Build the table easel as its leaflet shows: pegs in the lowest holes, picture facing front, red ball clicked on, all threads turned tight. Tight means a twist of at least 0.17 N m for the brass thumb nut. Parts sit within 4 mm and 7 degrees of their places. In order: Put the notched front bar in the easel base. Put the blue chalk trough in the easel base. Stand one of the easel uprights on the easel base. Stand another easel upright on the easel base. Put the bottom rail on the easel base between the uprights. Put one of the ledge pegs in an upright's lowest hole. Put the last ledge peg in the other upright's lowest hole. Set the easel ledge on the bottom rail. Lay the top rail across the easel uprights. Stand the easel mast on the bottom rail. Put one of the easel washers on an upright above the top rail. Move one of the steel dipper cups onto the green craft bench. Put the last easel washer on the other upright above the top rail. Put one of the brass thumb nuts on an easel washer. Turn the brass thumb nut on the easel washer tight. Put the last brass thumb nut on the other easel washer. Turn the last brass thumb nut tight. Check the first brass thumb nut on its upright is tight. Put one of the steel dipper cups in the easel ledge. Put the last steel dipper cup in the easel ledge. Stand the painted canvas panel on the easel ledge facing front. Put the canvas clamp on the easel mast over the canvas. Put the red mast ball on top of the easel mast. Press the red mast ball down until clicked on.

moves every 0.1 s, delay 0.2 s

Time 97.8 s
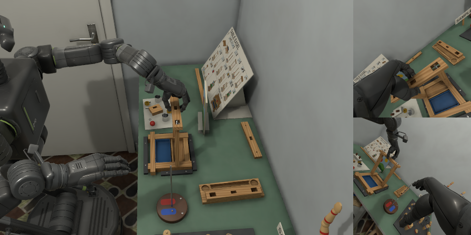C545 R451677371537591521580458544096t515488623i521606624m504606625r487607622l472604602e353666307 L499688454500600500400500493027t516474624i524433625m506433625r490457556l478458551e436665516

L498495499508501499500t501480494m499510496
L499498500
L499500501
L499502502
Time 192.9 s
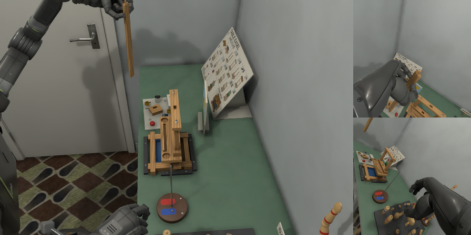C545 R473677334528591532560458568046t515516624i524577625m506577625r490540566l479539559e411681244 L459616493567557454440506420008t517469607i518439608m506455562r490457556l478458551e357647501

hold
L501498498500499500500
L507491490500496499500
L516483480500492499500
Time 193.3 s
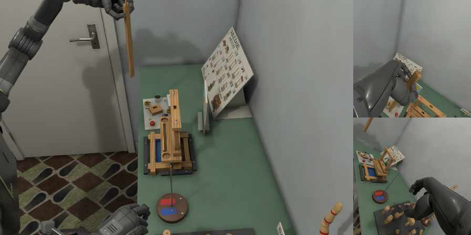C545 R474677335528591532560458568046t515516624i524577625m506577625r490540566l479539559e411681244 L459616493567557454440506420008t517469607i518439608m506455562r490457556l478458551e357647501

L525476470499488498500
L530472464499485498500
L532470461499484498500
L532470461499484498500e537464467
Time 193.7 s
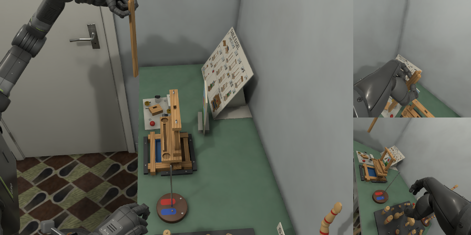C545 R473677335528591531560458568046t515516624i524577625m506577625r490540566l479539559e411681244 L466610485573556461450506414008t517469607i518439608m506455562r490457556l478458551e363643498

L533476461499483497500
L535484461499481497500
L538499462498480497500
L539511464498480497500
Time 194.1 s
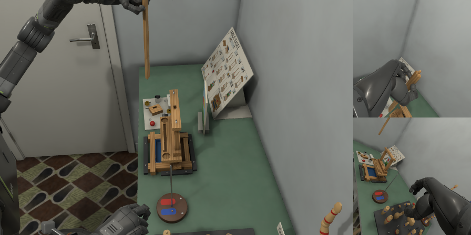C545 R474677334528591532560458568046t515516624i524577625m506577625r490540566l479539559e410681244 L480599470582553478471506405008t517469607i518439608m506455562r490457556l478458551e378629485

L538523468499480497500e536495457
L534528473499482497500
L522528483499488497500
L511526491499493498500
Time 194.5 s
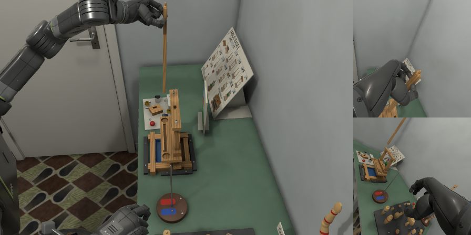C545 R474678334528591532560458568046t515516624i524577625m506577625r490540566l479539559e410681244 L495605457587550500497505400008t517469607i518439608m506455562r490457556l478458551e394624468

L503516498
hold
L498499501
hold
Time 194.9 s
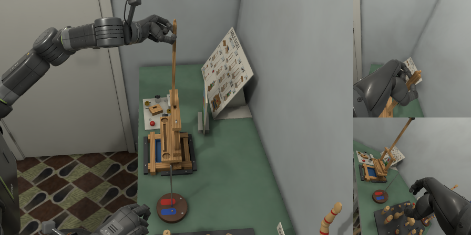C545 R474677334528591532560458568046t515516624i524577625m506577625r490540566l479539559e411681244 L500613453587548508506504400008t517469607i518439608m506455562r490457556l478458551e401627462

hold
hold
hold
L498499503
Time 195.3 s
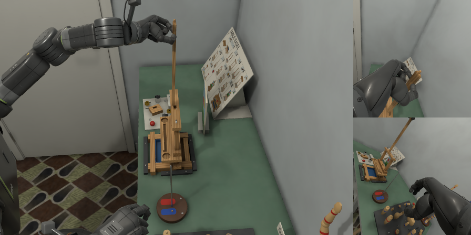C545 R474677334528591532560458568046t515516624i524577625m506577625r490540566l479539559e411681244 L500613453587548507506504400008t517469607i518439608m506455562r490457556l478458551e401627462

hold
L498499502
hold
hold
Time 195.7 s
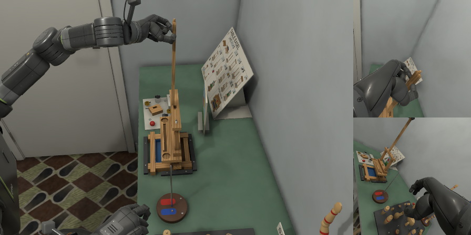C545 R474677334528591532560458568046t515516624i524577625m506577625r490540566l479539559e411681244 L500613454587548507506504400008t517469607i518439608m506455562r490457556l478458551e401627462

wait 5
L498499500499500499500
L498499500497499498500
L497499500497499498500
L498499500497499498500
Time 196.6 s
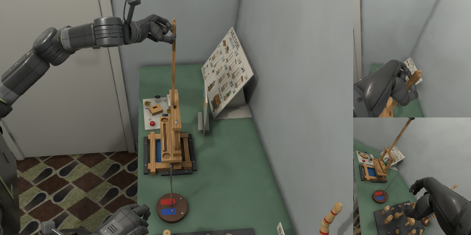C545 R474677334528591532560458568046t515516624i524577625m506577625r490540566l479539559e411681244 L500613454588548507506504400008t517469607i518439608m506455562r490457556l478458551e400627462

L498499501
hold
hold
hold
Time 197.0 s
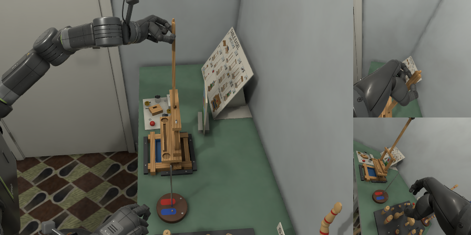C545 R474677334528591532560458568046t515516624i524577625m506577625r490540566l479539559e411681244 L500613453589546507508500400008t517469607i518439608m506455562r490457556l478458551e401628463

hold
hold
hold
hold
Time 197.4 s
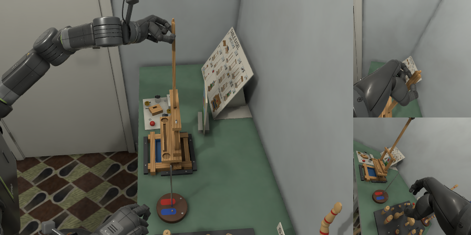C545 R474677334528591532560458568046t515516624i524577625m506577625r490540566l479539559e411681244 L500613454589546507508500400008t517469607i518439608m506455562r490457556l478458551e401628463

L499502500499500499500
L499505500
L499506501
L499505502
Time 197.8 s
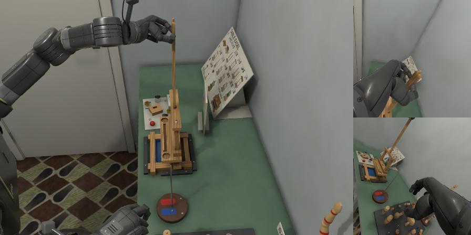C545 R474677334528591532560458568046t515516624i524577625m506577625r490540566l479539559e411681244 L500613453589546506508499400008t517469607i518439608m506455562r490457556l478458551e401628463

L499504501
L499505500
L500505501
hold
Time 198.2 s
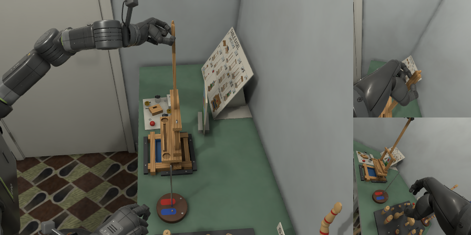C545 R474677334528591532560458568046t515516624i524577625m506577625r490540566l479539559e411681244 L499615453589545506508499400008t517469607i518439608m506455562r490457556l478458551e401629464

hold
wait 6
L500501501
L500499501
L500498501
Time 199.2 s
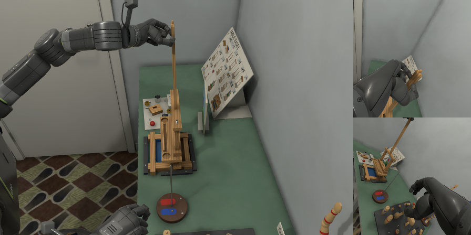C545 R474677334528591532560458568046t515516624i524577625m506577625r490540566l479539559e411681244 L499615453589545506508499400008t518470607i518439608m506455562r490457556l478458551e401629464

L499496501
L498495500500500499500
L498494500
hold
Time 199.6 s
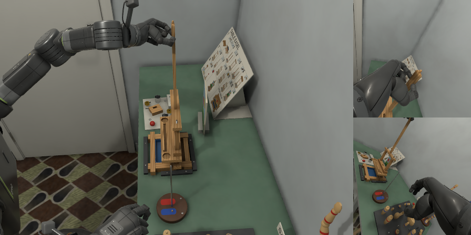C545 R474677334528591532560458568046t515516624i524577625m506577625r490540566l479539559e411681244 L500615453589545506508499400008t517470607i518439608m506455562r490457556l478458551e401629464

hold
hold
hold
L498499501
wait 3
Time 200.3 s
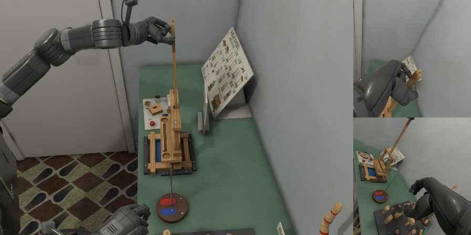C545 R474677334528591532560458568046t515516624i524577625m506577625r490540566l479539559e411681244 L499614453589545506508499400008t517469607i518439608m506455562r490457556l478458551e401629464

L500499502499499501500
L500498502499498502500e501494493
hold
L499498501500499500500
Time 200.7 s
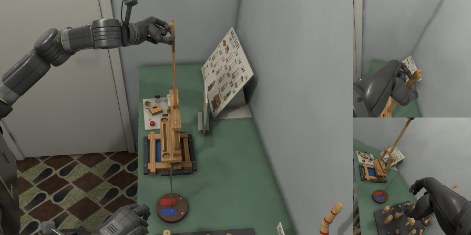C545 R474677334528591532560458568046t515516624i524577625m506577625r490540566l479539559e411681244 L499614453589545507508499400008t517469607i518439608m506455562r490457556l478458551e401628463

hold
hold
hold
hold
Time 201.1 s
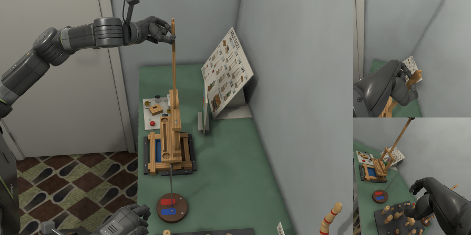C545 R474677334528591532560458568046t515516624i524577625m506577625r490540566l479539559e411681244 L500613453588546508510498400008t517469607i518439608m506455562r490457556l478458551e401627462

hold
hold
hold
hold
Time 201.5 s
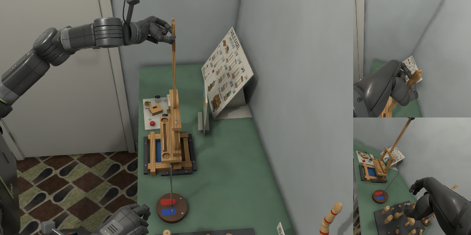C545 R474677334528591532560458568046t515516624i524577625m506577625r490540566l479539559e411681244 L500613454588546508510498400008t517469607i518439608m506455562r490457556l478458551e401627462

L498502501
L498505501
L499506501
L499505501
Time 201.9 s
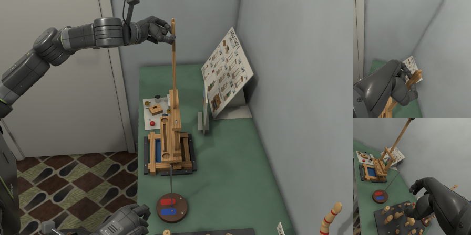C545 R474677334528591532560458568046t515516624i524577625m506577625r490540566l479539559e411681244 L500614453588546508510498400008t517469607i518439608m506455562r490457556l478458551e401627462

L499504501
L499505501499500501500
hold
hold
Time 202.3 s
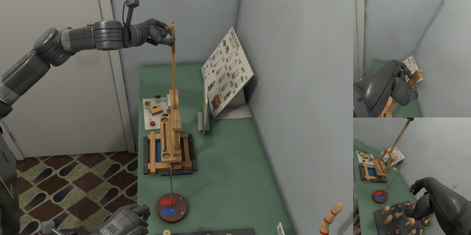C545 R474677334528591532560458568046t515516624i524577625m506577625r490540566l479539559e411681244 L499615454589546508510498400008t517470607i518439608m506455562r490457556l478458551e401628463

hold
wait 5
L500500501
L499498501
L499496501
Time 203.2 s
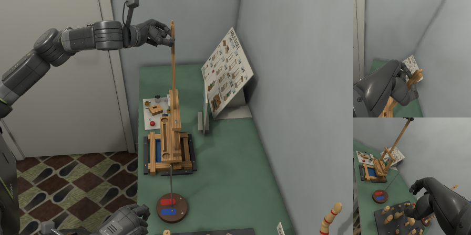C545 R474677334528591532560458568046t515516624i524577625m506577625r490540566l479539559e411681244 L499616454588546508510498400008t518470607i518439608m506455562r490457556l478458551e401629463

L498494501
hold
hold
hold
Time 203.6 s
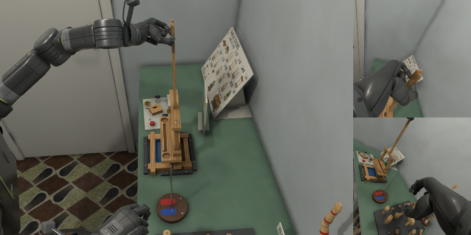C545 R474677334528591532560458568046t515516624i524577625m506577625r490540566l479539559e411681244 L499615454588547507510498400008t517470607i518439608m506455562r490457556l478458551e401628463

hold
L499499501
hold
hold
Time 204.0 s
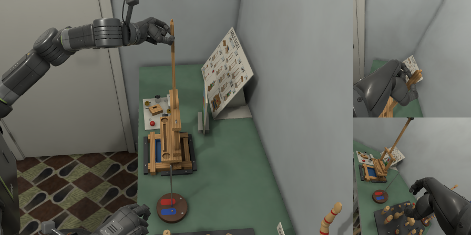C545 R474677334528591532560458568046t515516624i524577625m506577625r490540566l479539559e411681244 L499614454588547507510498400008t517470607i518439608m506455562r490457556l478458551e401628463

hold
hold
L500501501500499500500
L500503501
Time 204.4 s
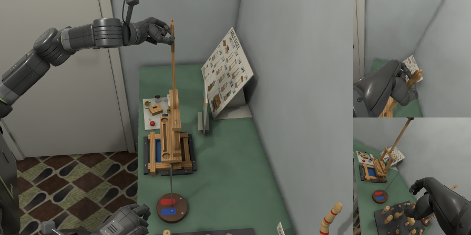C545 R474677334528591532560458568046t515516624i524577625m506577625r490540566l479539559e411681244 L499614454588547507510498400008t517470607i518439608m506455562r490457556l478458551e401628463

L500504500500499500500
L500504501
L499504501
L499504501
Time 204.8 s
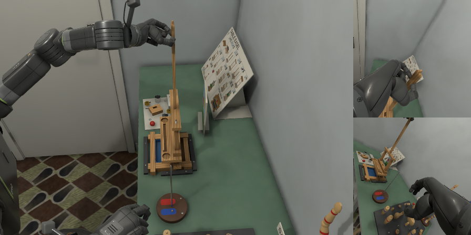C545 R474677334528591532560458568046t515516624i524577625m506577625r490540566l479539559e411681244 L499616453588547509511498401008t517470607i518439608m506455562r490457556l478458551e401628462

hold
hold
hold
hold
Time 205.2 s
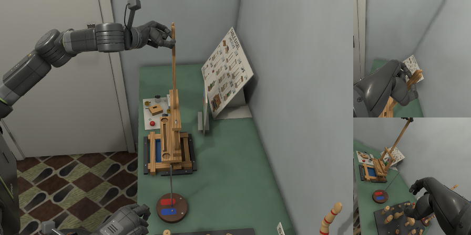C545 R474677334528591532560458568046t515516624i524577625m506577625r490540566l479539559e411681244 L500617453588547509511498401008t517470607i518439608m506455562r490457556l478458551e401629463

hold
L498504501
L498510501
L499517502
L500521501e500509507
L500525501e500510508
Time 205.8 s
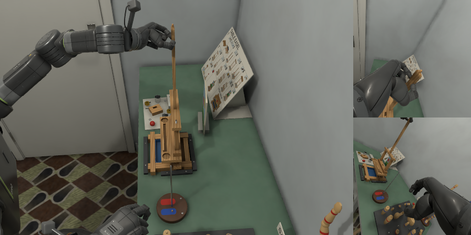C545 R474677334528591532560458568046t515516624i524577625m506577625r490540566l479539559e411681244 L499619453588547509511498401008t517470607i518439608m506455562r490457556l478458551e401630464

L499527501e500510508
L499529501
L499528501
L499528501
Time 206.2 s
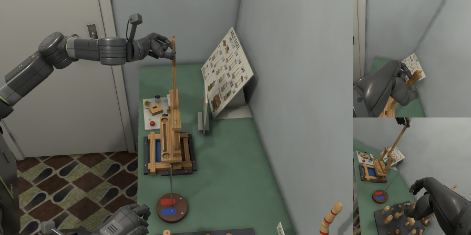C545 R474677334528591532560458568046t515516624i524577625m506577625r490540566l479539559e411681244 L500629454588547509511498401008t517470607i518439608m506455562r490457556l478458551e401634467

L499527501
L499527501
L499525501
L499520501e501508503
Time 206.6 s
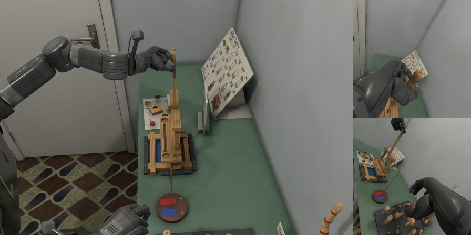C545 R474677334528591532560458568046t515516624i524577625m506577625r490540566l479539559e411681244 L500640454588546509511498401008t517470607i518439608m506455562r490457556l478458551e402640470

L499515501e500504502
L499507501
hold
hold
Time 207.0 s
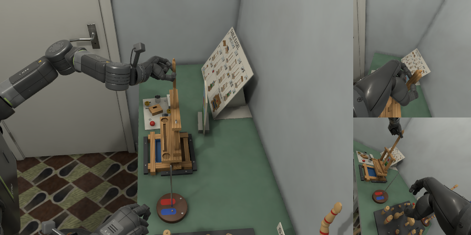C545 R474677334528591532560458568046t515516624i524577625m506577625r490540566l479539559e411681244 L500649454588546509511498401008t517470607i518439608m506455562r490457556l478458551e402644472

hold
hold
hold
L499499500
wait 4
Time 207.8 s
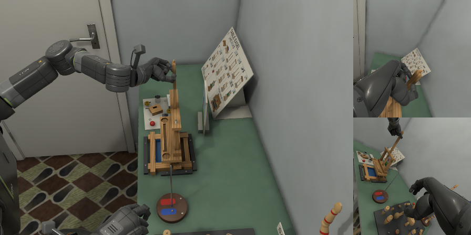C545 R474677334528591532560458568046t515516624i524577625m506577625r490540566l479539559e411681244 L500649453588547509511498401008t517470607i518439608m506455562r490457556l478458551e402644472

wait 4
L499501501
L498503501500499499500
L498504501
L499504501
L499505501
L499505501
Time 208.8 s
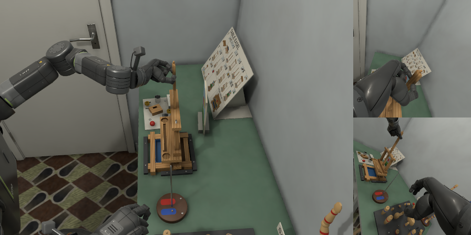C545 R474677334528591532560458568046t515516624i524577625m506577625r490540566l479539559e411681244 L500651454588546509512498401008t517470607i518439608m506455562r490457556l478458551e402645472

hold
hold
hold
L499505501
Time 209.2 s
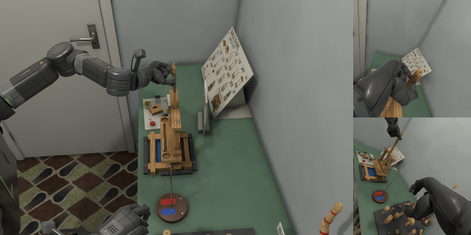C545 R474677334528591532560458568046t515516624i524577625m506577625r490540566l479539559e411681244 L500652454588546509512498401008t517470607i518439608m506455562r490457556l478458551e402646473

L499511500
L499518500
L499522501500500499500
L499525501e500512504
L499525501e501510502
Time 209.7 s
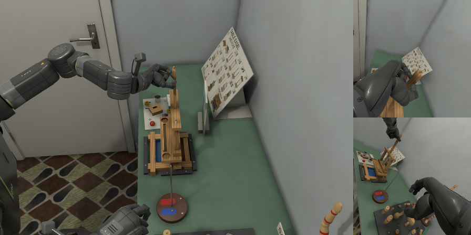C545 R474677334528591532560458568046t515516624i524577625m506577625r490540566l479539559e411681244 L500656453588546510512498401008t517470607i518439608m506455562r490457556l478458551e403648473

L499525501
L499523501
L499518501
L499513501e501512501
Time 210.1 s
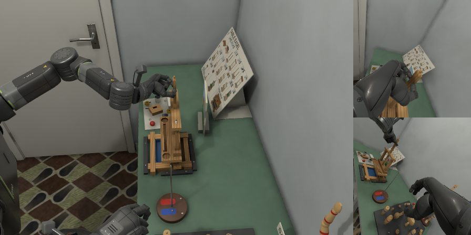C545 R474677334528591532560458568046t515516624i524577625m506577625r490540566l479539559e411681244 L500666453589545510512498401008t517470607i518439608m506455562r490457556l478458551e403653474

L499509501e501513501
L499509501e501514501
L499509500
L499508500
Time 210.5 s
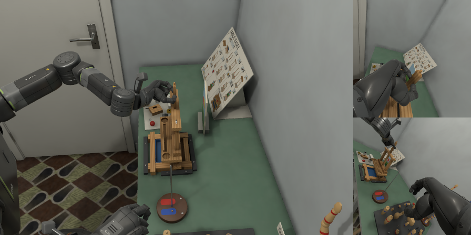C545 R474677334528591532560458568046t515516624i524577625m506577625r490540566l479539559e411681244 L500673454589545510512498401008t517469607i518439608m506455562r490457556l478458551e403658475

hold
hold
hold
L499499501t501494497i502508496
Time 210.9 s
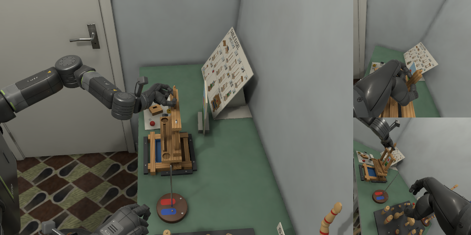C545 R474677334528591532560458568046t515516624i524577625m506577625r490540566l479539559e411681244 L500676454589545510512498401008t517469607i518439608m506455562r490457556l478458551e403661475

Lt500498499i500503499
Lt500501500i500499500
Lt500502500
Lt500503500i500498499
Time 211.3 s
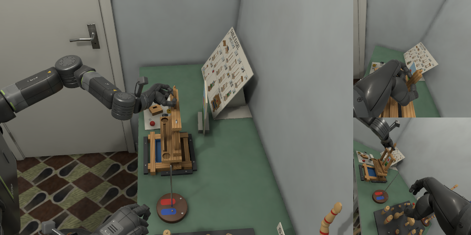C545 R474677334528591532560458568046t515516624i524577625m506577625r490540566l479539559e411681244 L500676454589545510512498401008t517470607i518439608m506455562r490457556l478458551e403661475

Lt500503500i500498499
Lt499505500i499494500m500501502r500501501l500501501
Lt499506500i499492500m500502506r500503503
Lt500504499m500502507r500502506l501502505
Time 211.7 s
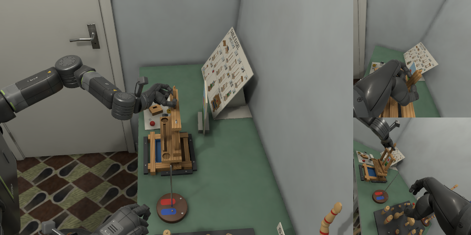C545 R474677334528591532560458568046t515516624i524577625m506577625r490540566l479539559e411681244 L500676454589545510512498401012t517473607i518436608m506455562r490457556l478458551e403661475

Lm500501507l501501504
Lm500500505r500500503l501502504
Lm500500504r500500502l500500504
L497498501r500500502
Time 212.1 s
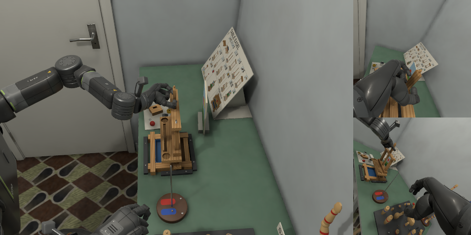C545 R474677334528591532560458568046t515516624i524577625m506577625r490540566l479539559e411681244 L500676454589545510512498401020t517478606i517429608m506457570r490460561l479460555e403661475

L487492500r500500502l500500502
L476485499500501500500r500500502
L468481499501502501500r500500502l501500501
L467483502502504502500t500499500e482490517
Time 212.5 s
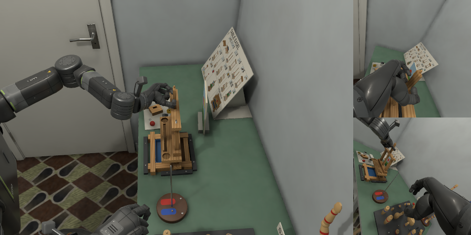C545 R474677334528591532560458568046t515516624i524577625m506577625r490540566l479539559e411681244 L499675453589545510512498401020t517478606i517428608m506457574r490460564l478461559e403661476

L475497509505508504500e477494521
L485512515507513506500e473501524
L492523519509515507500i500501500e470505525
L494525520509516508500
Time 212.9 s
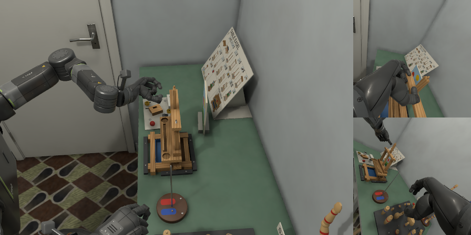C545 R474677334528591532560458568046t515516624i524577625m506577625r490540566l479539559e411681244 L487670454588547506506501400020t517478606i517428608m506457574r490460566l479461560e396658483

L494524519509516508500t500497499i500503499m500500499l500500499
L493525519509517508500t500499500i500501500m500499500l500501500
L493523519509517507500t500498500i500502500l500500499
L493524519509517508500t500501500i500500501m500500501l500500501
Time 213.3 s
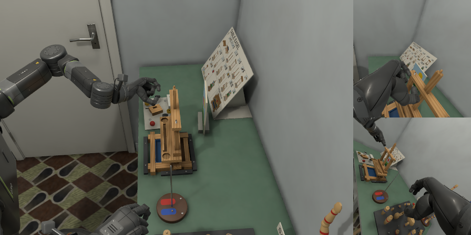C545 R474677334528591532560458568046t515516624i524577625m506577625r490540566l479539559e410681244 L484680461582556494484513402018t517477606i517430607m506457574r490460566l479461560e384660492

L494525519509516508500t500500501
L494524519509516508500t500501500
L494524519509516507500t500499500e477501509
L494524519510517507500i500501500l500500499e478499508
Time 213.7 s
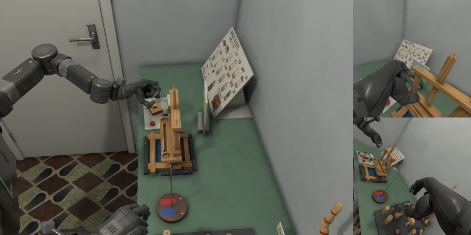C545 R474677334528591532560458568046t515516624i524577625m506577625r490540566l479539559e410681244 L482690467573566484461522411017t517476606i517431608m506457574r490460566l479461560e373663498

L495524519510517508500e482499506
L495524518509517508500e486499504
L495524518509516508500e489497503
L494524518509516508500e491493502
